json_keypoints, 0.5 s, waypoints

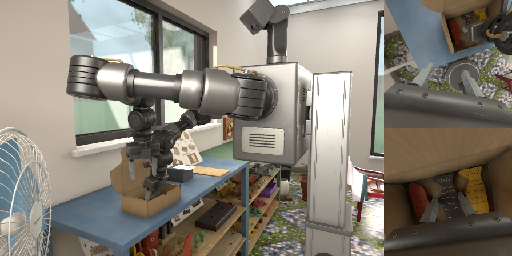R 574 30 21, 32 -1 -95, 0 -100 1, 47. L 473 184 192, 14 -14 -98, -51 -86 5, 69. Base. Camera -152 871 447, 52 -85 -10, -86 -52 -1
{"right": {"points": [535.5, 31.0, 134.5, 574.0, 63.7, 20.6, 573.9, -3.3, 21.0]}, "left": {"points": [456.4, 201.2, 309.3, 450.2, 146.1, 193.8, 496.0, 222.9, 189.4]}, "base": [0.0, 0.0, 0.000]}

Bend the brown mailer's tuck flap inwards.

{"right": {"points": [534.8, 30.6, 142.4, 573.6, 70.6, 28.5, 573.5, -11.4, 29.1]}, "left": {"points": [466.2, 205.4, 307.9, 459.3, 151.5, 192.5, 509.0, 222.1, 188.9]}, "base": [-0.2, 0.0, 0.000]}
